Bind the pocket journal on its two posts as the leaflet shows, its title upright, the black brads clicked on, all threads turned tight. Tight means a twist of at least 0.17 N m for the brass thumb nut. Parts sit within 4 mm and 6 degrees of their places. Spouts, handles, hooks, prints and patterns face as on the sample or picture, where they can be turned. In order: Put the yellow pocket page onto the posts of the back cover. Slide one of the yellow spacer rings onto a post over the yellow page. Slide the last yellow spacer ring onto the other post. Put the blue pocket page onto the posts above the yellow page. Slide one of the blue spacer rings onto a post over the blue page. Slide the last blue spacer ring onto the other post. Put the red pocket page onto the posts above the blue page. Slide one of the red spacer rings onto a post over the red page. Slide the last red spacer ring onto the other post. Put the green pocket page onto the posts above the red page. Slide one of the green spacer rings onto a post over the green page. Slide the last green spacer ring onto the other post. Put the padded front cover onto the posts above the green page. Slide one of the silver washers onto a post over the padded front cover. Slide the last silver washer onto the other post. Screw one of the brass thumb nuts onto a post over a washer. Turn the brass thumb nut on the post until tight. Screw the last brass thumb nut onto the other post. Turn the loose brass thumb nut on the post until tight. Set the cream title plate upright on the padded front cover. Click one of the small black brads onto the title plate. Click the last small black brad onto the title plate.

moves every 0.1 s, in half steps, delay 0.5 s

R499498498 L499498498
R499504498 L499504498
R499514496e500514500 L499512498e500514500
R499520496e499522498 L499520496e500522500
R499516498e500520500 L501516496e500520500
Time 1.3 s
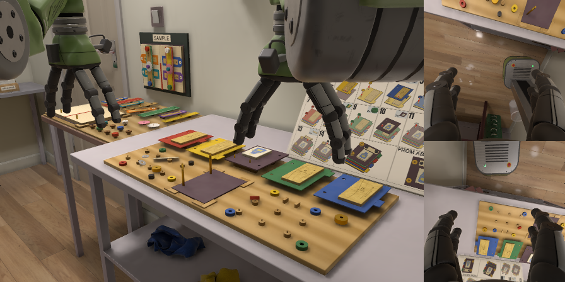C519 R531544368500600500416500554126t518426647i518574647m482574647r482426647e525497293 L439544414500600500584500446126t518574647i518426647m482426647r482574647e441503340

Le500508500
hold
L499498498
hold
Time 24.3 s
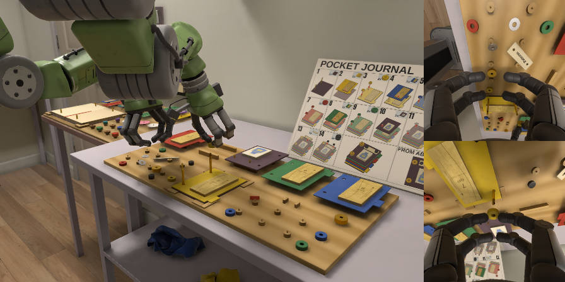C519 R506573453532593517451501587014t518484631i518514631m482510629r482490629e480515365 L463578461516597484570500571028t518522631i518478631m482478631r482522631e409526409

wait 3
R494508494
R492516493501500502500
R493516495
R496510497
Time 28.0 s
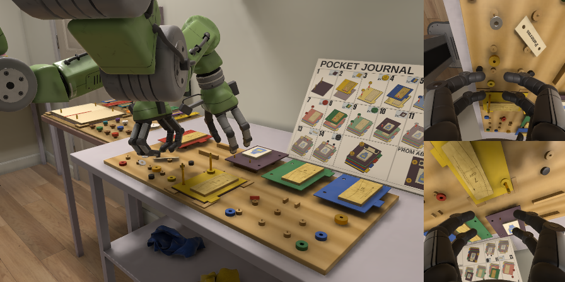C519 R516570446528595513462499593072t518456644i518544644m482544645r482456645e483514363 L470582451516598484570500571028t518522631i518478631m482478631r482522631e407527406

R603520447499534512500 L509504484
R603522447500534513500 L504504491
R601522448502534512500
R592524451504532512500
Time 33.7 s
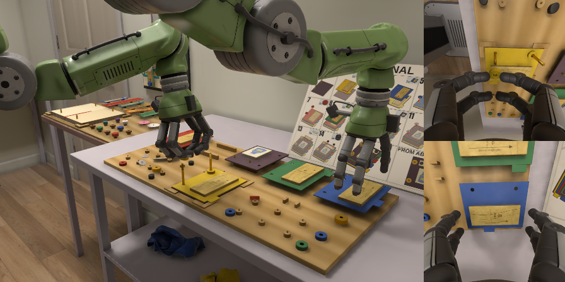C519 R579579414500600500570500571120t518432647i518568647m482568647r482432647e518507368 L489574428517597484570500571014t518515630i518485630m482489629r482510629e409526408

R496528502 L490516507
R498522501 L495512503
R500518500 L497508499
R499516498 L499508498
L497508499
R497502499 L497510499
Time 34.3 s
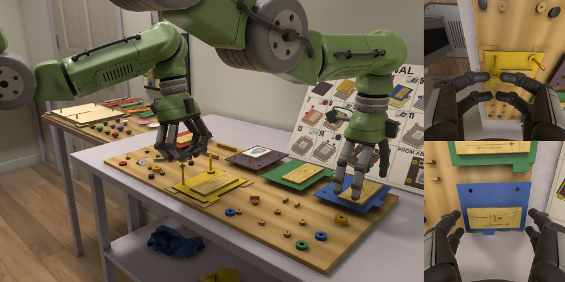C519 R579583415500600500570500571120t518432647i518568647m482568647r482432647e519506369 L488576430516597484570500571014t518515630i518485630m482489629r482510629e409526408

L498518501
L498530501
L497542499
L497546499
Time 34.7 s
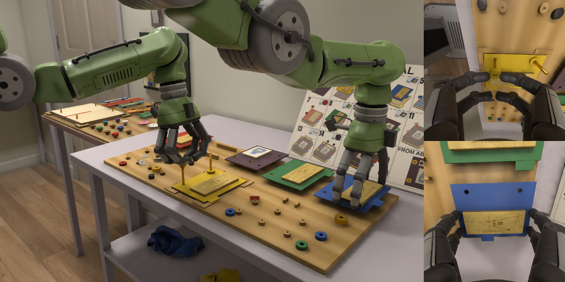C519 R579587415500600500570500571120t518432647i518568647m482568647r482432647e519507369 L488578430516598484570500571014t518515630i518485630m482489629r482510629e408526408

L499538498
L497526499
L497512499t500497500i500504499m500501500
hold
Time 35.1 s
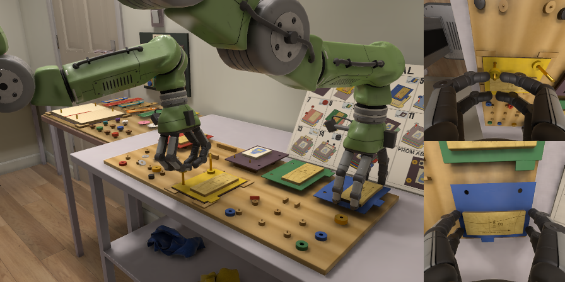C519 R579587415500600500570500571120t518432647i518568647m482568647r482432647e519507369 L488583430516598484570500571014t518515630i518485630m482489629r482510629e408527408

hold
hold
Rt500503500i500497500m500497500r500503500 Lt500498499i500503499
Rt500505500i500495500m500495500r500505500 L499498498t500499500i500501500
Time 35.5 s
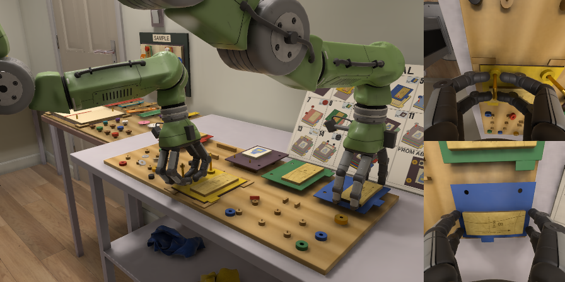C519 R579587415500600500570500571120t518432647i518568647m482568647r482432647e519507369 L488591430516598484570500571014t518515630i518485630m482490629r482510629e408528407

Ri500495500m500495500r500505500 L499496498t500501500i500499500m500499500r500501500
Rt500503500i500495500m500495500r500505500 L497492499t500502500m500498500r500502500
Rt500502500i500495500m500495500r500505500 L498480501t500503500i500497500m500497500r500503500
Rt500499501i500497501m500497501r500503501 L499464503t500507500i500493500m500490501r500510501
Rm500498501 L498450513t500511499i500488500m500485501r500515501
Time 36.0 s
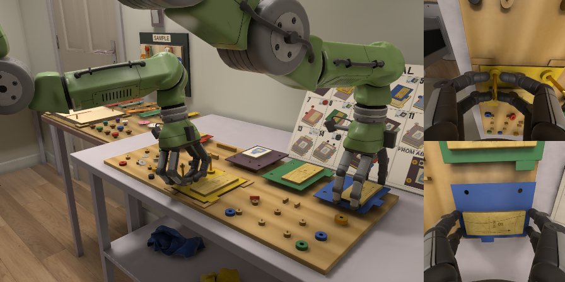C519 R579587415500600500570500571116t518434647i518566647m482567647r482434647e519507369 L488591430516598484570500571014t518515631i518485631m482490629r482510629e408528407

Rr500502501 L495442530501500502500t500514501i500484503m500482502r500518502
L496446556505500504500t500514506i500482510m500481509r500519509
L496456582506500506500t500514513i500482515m500481516r500519515
R499494498 L495472600506500506500t500514513i500482512m500481514r500519514
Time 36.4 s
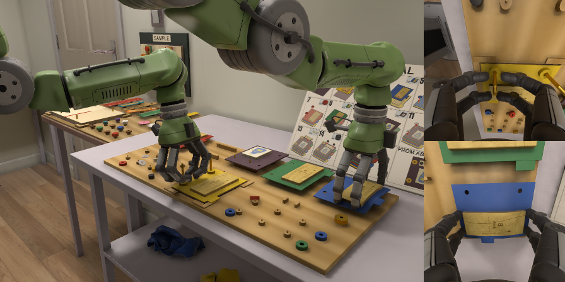C519 R579587415500600500570500571110t518437647i518562646m482562646r482437646e519507369 L488588430516598484570500571018t518518631i518483631m482488629r482512629e408528407

R497490499 L492484613506500508500t500515508i500483506m500483507r500517507
R488484502e500496500 L491494618508500507500t500516503i500483501m500484502r500516502e551498552
R473478510e480506497 L492500620508500507500t500520500i500483500m500483500r500517500e529500532
R448474517e465514494 L491504618508500507500t500516500i500487500m500486500r500514500e546488561
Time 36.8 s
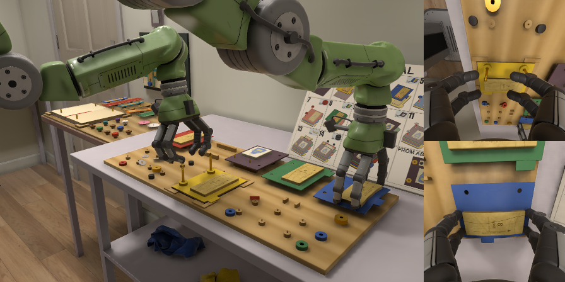C519 R579587415500600500570500571111t518435648i518562647m482563647r482436647e519507369 L487577439514598486570500571055t518535636i518464638m482466636r482534636e411526409

R426474524 L492506620509500509500i500493500
R410476530 L494510619509500509500
R399478536 L492516616508500507500
R394480539 L492516608510500506500
